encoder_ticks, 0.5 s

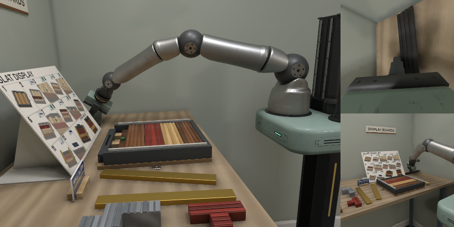R joints 6 69 -22 52 8 22 -101, 835 -270 877, 55 -37 -75, -82 -8 -57, 0. Torso joints 527. Base. Camera 598 884 1150, -11 -97 -23, -99 12 -3
2121,2834,1799,2641,2138,2293,899,0,527,0,0,2048

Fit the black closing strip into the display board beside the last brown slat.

2117,2753,1819,2813,2126,2203,876,0,526,0,0,2048
